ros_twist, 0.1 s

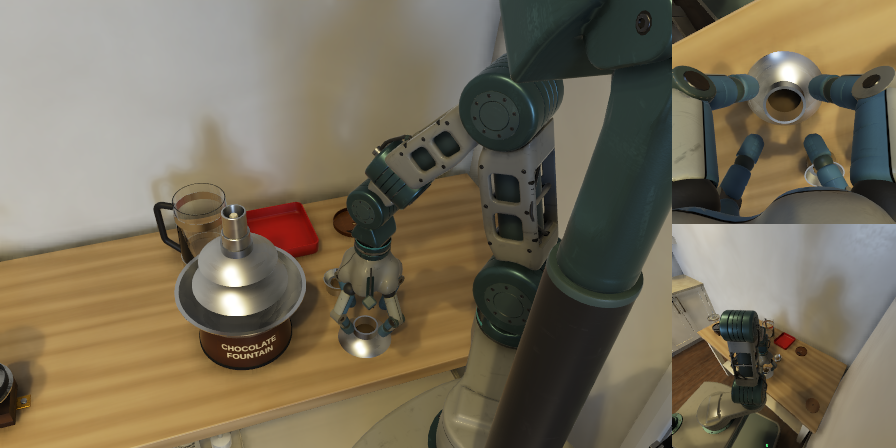R 394 -48 64, 0 0 -100, 99 12 0, 67, tips 0 -43 157, 43 0 157, 0 43 158, -43 0 157. Camera -185 433 914, 62 -44 -65, -56 -83 2

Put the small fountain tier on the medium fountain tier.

twist: {linear: {x: -0.003, y: -0.002, z: -0.081}, angular: {x: 0.00, y: 0.00, z: 0.00}}
gripper: {position: 0.067}
thumb: {thumb_x: 0.000, thumb_y: 0.000, thumb_z: 0.000}
index: {index_x: 0.000, index_y: 0.000, index_z: 0.000}
middle: {middle_x: 0.000, middle_y: -0.016, middle_z: 0.000}
ring: {ring_x: 0.000, ring_y: 0.000, ring_z: 0.000}
